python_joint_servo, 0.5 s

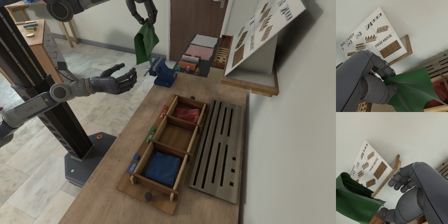R joints 54 32 -87 109 -4 -15 130, 523 12 373, 30 94 12, 95 -31 0, 45, tips 15 17 124, 21 77 126, 4 78 125, -12 79 122, -28 80 109. L joints 35 105 -65 99 56 -95 67, 556 137 492, 30 5 -95, -94 -17 -31, 0, tips 15 -44 122, 20 -59 125, 4 -58 125, -13 -54 122, -28 -56 109. Torso joints 741. Base. Camera 851 -439 720, -23 64 -74, 94 35 1
right.servo_j([0.949, 0.556, -1.526, 1.911, -0.075, -0.260, 2.270])
right.gripper.move(0.045)
right.move_thumb(0.015, 0.017, 0.124)
right.move_index(0.021, 0.077, 0.126)
right.move_middle(0.004, 0.078, 0.125)
right.move_ring(-0.012, 0.079, 0.122)
right.move_little(-0.028, 0.080, 0.109)
left.servo_j([0.617, 1.835, -1.128, 1.731, 0.974, -1.664, 1.177])
left.gripper.move(0.000)
left.move_thumb(0.015, -0.044, 0.122)
left.move_index(0.020, -0.059, 0.125)
left.move_middle(0.004, -0.058, 0.125)
left.move_ring(-0.013, -0.054, 0.122)
left.move_little(-0.028, -0.056, 0.109)
torso.move(0.741)
base.move(0.000, 0.000, 0.000)

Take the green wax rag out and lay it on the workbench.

right.servo_j([0.732, 0.393, -1.329, 1.879, -0.224, -0.309, 2.249])
right.gripper.move(0.043)
right.move_thumb(0.015, 0.019, 0.124)
right.move_index(0.021, 0.075, 0.125)
right.move_middle(0.004, 0.076, 0.125)
right.move_ring(-0.012, 0.076, 0.122)
right.move_little(-0.028, 0.079, 0.109)
left.move_thumb(0.017, -0.055, 0.117)
left.move_index(0.021, -0.049, 0.122)
left.move_middle(0.004, -0.055, 0.123)
left.move_little(-0.028, -0.057, 0.109)
